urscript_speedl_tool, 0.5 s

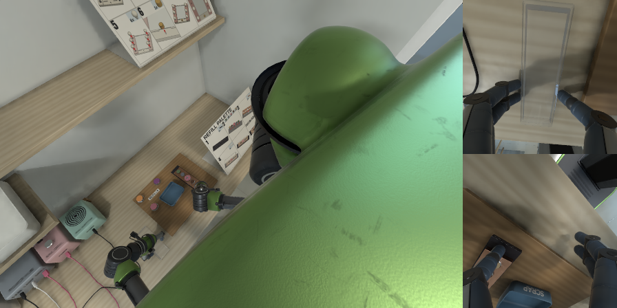R -151 934 237, -10 99 -4, 16 -2 -99, 110, tips 0 -65 145, 12 62 147, -12 62 147. L -357 952 16, -2 100 -1, 60 2 80, 55, tips 0 36 144, 12 -36 146, -12 -36 146. Base. Camera 969, 0 88 47, 100 0 0

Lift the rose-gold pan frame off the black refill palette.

speedl(in_tool([0.000, 0.000, 0.000, 0.00, 0.00, 0.00]), a=5) # right
rq_move(62) # right
set_thumb([0.000, 0.003, 0.000]) # right
set_index([0.000, 0.000, 0.000]) # right
set_middle([0.000, 0.000, 0.000]) # right
speedl(in_tool([0.011, 0.033, -0.080, 0.00, 0.00, 0.00]), a=5) # left
rq_move(129) # left
set_thumb([0.000, 0.006, 0.002]) # left
set_index([0.000, -0.004, 0.000]) # left
set_middle([0.000, -0.004, 0.000]) # left
set_base([0.000, 0.000, 0.000])
